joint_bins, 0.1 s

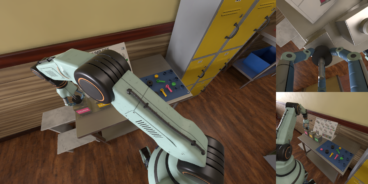R joints -41 47 63 -6 64 -164, 470 420 140, 1 0 -100, -89 -46 -1, 43, tips 0 -29 146, 26 15 146, -26 15 146. Torso joints 274. Base. Head -21 57. Camera 38 185 703, 51 -20 -84, -36 -93 0

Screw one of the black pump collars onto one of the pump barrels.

128 128 128 128 127 128 50 128 128 128 128 128 128 128 128 128 128 128 128 128 128 128
